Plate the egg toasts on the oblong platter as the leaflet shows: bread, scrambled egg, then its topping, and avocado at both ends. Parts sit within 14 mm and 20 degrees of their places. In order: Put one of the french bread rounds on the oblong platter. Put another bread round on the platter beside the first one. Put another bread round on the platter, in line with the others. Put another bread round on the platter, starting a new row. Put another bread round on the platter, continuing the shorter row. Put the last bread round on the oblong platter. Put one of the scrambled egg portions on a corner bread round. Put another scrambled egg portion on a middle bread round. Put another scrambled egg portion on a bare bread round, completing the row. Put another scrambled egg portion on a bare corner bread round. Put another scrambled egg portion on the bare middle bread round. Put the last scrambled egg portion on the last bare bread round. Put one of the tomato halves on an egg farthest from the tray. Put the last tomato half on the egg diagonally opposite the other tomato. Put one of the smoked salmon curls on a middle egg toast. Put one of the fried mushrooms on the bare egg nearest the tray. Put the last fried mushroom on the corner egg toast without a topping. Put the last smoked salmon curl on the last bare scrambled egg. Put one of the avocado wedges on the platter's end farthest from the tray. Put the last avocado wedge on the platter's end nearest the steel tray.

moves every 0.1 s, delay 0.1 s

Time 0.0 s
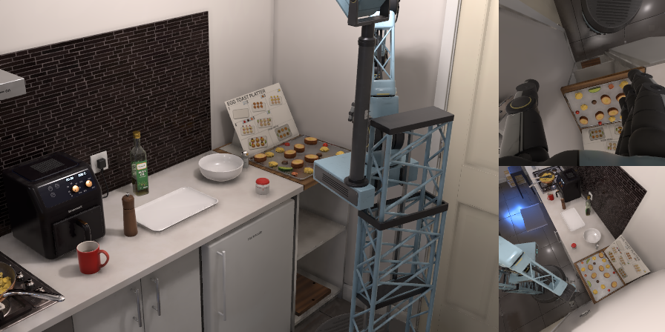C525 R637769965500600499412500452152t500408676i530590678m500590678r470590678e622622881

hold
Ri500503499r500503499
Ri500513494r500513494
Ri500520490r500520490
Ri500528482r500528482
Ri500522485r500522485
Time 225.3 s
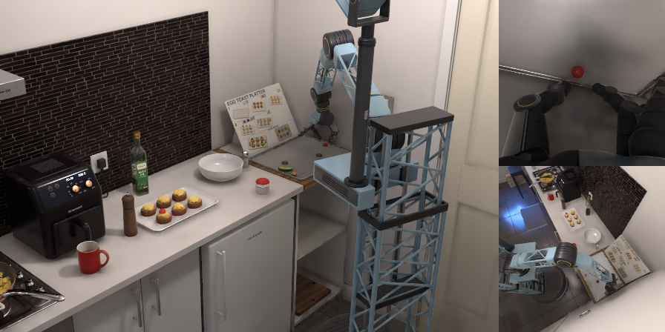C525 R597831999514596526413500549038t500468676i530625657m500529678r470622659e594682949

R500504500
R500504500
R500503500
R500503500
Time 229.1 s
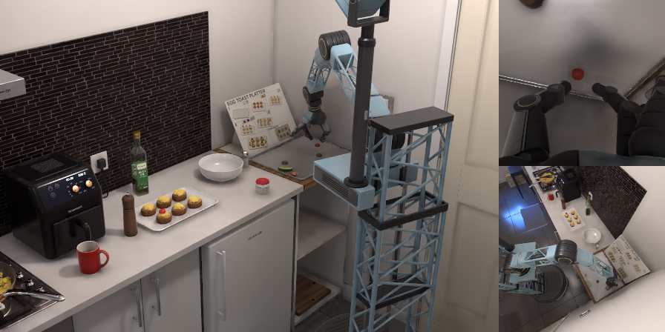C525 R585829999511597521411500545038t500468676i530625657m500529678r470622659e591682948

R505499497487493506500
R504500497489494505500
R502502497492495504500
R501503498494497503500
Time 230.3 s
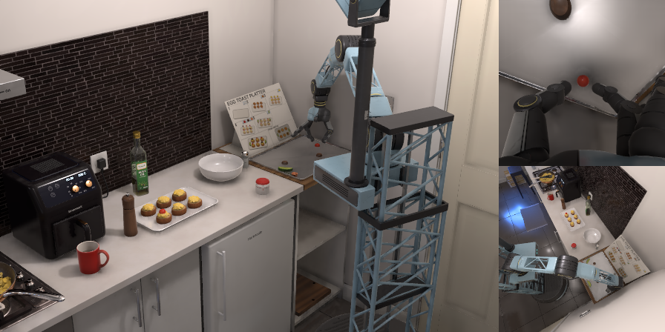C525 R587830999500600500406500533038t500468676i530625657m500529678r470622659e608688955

R500506501
R500505500
R500505500
R500505500
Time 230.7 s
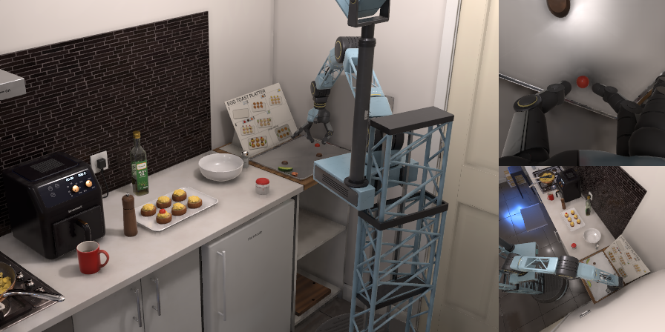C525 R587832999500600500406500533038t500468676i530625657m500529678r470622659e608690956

R500505500
R500505499
R500504499
R500503500
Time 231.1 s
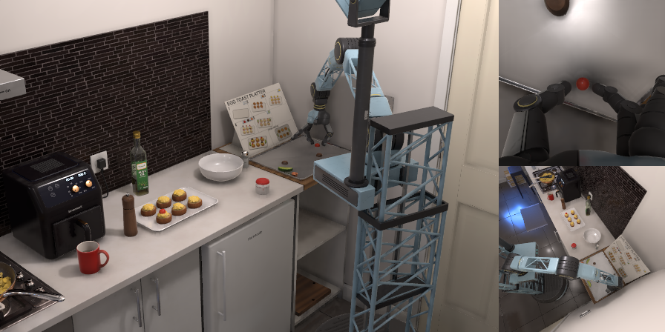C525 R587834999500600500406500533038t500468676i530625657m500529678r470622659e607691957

R500502500
R500500500
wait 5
Rt500501500m500499500r500502498
Rt500504500m500496500
Rm500495500
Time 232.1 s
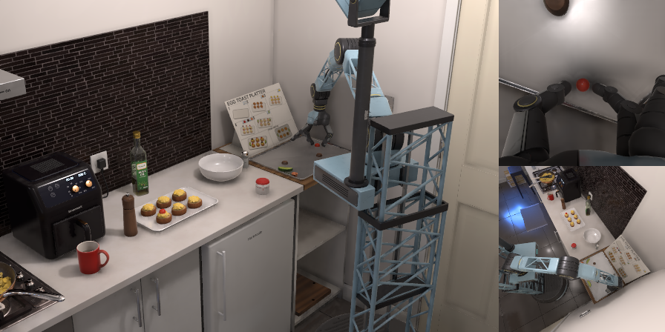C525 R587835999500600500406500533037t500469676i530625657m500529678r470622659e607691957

Rt500504500r500503497
Rt500504500m500495500
Rt500504500m500495500
Rt500504500
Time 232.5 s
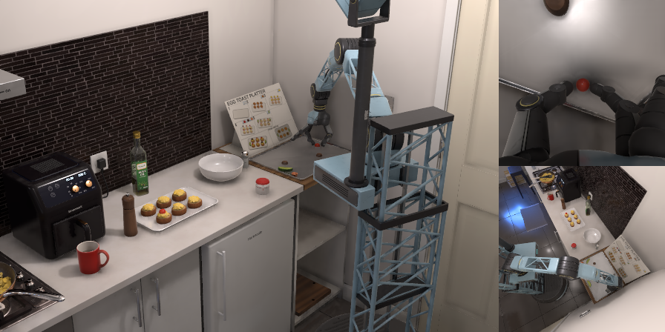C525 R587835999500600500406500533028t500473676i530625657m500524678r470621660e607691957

Rt500504500m500495500
Rt500504500m500495500
Rt500504500
Rt500504500m500495500
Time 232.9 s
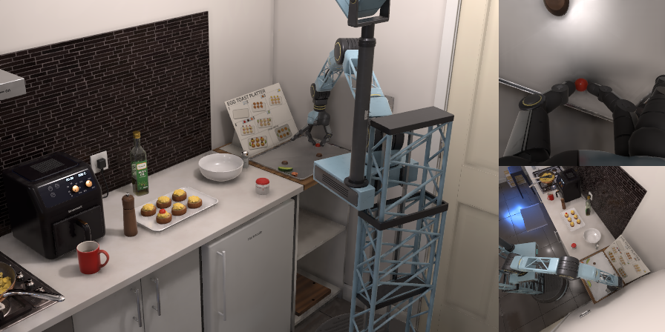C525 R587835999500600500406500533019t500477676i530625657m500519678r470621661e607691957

Rt500501500i500498502m500497499r500503497
Rt500501499i500495504r500501499
Rr500499500
Ri500496503
Rt500503500i500495504m500496499r500501499
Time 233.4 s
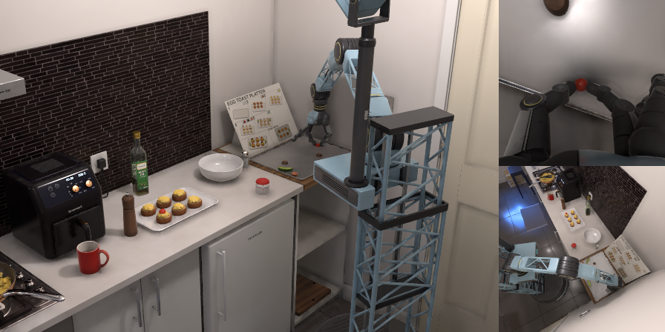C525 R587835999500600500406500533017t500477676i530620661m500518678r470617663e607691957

hold
R500499500
R499493499i500497502r500503497
R499485497
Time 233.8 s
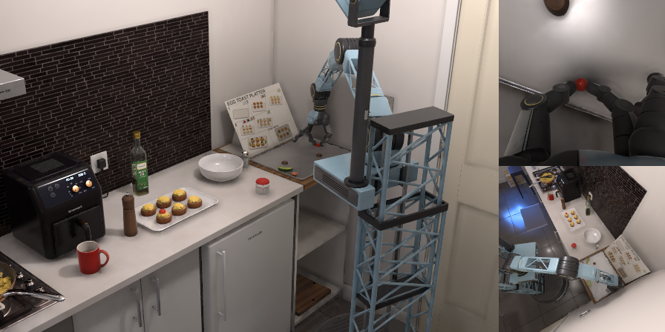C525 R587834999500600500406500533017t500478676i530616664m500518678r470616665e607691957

R496476492500499500500
R492471484
R486469474
R481471464
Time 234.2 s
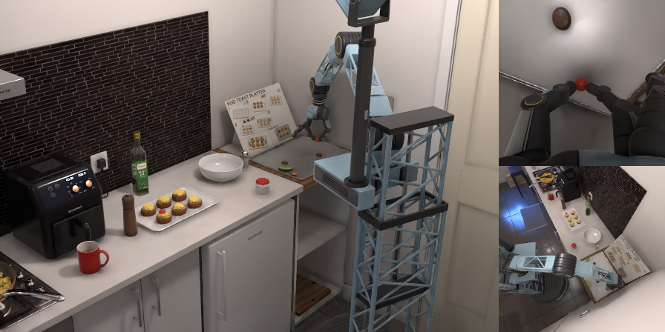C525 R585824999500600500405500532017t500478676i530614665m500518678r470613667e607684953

R477475457499499500500
R475479454499497500500
R474483453499497500500
R473484453499497500500
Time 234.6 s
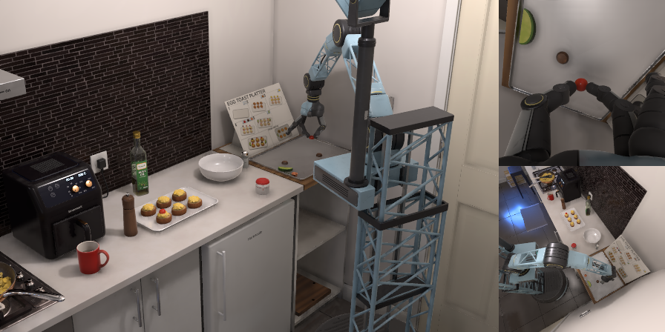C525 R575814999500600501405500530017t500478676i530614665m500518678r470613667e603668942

R472486453499496500500
R471487453499496500500
R470489453499496500500
R469490453499496500500
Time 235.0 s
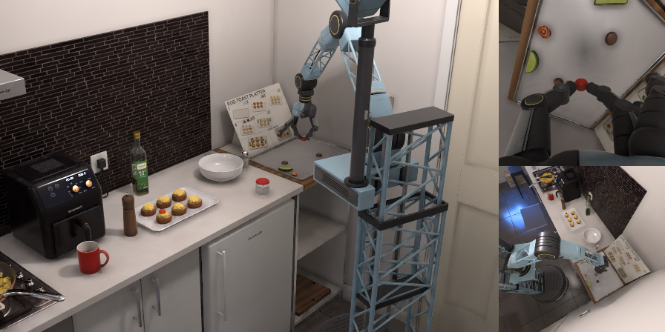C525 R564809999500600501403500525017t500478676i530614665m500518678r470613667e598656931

R468491454499495500500
R467492455500495500500
R466493455499496500500
R465494455499496500500
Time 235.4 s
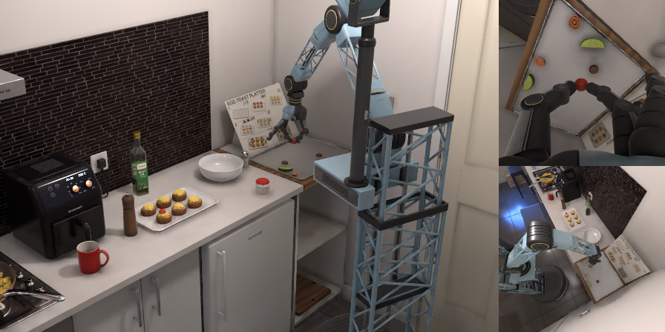C525 R550805982500600501402500518017t500478676i530614665m500518678r470613667e592649920

R464495457499496500500
R463496458500495500500
R461496459500495500500
R461497459499496500500
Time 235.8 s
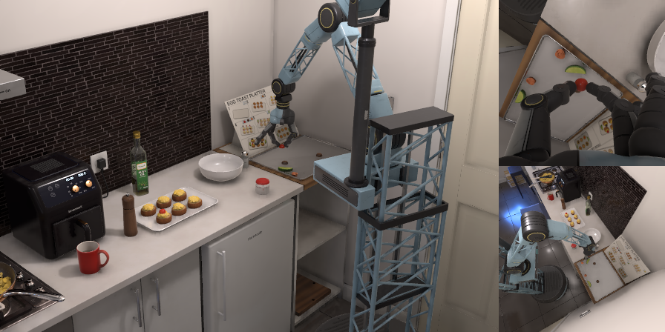C525 R535803965500600501401500512017t500478676i530614665m500518678r470613667e585645911

R460499460499496500500
R459500462499496500500
R457500462499495500500
R456500463500495500500
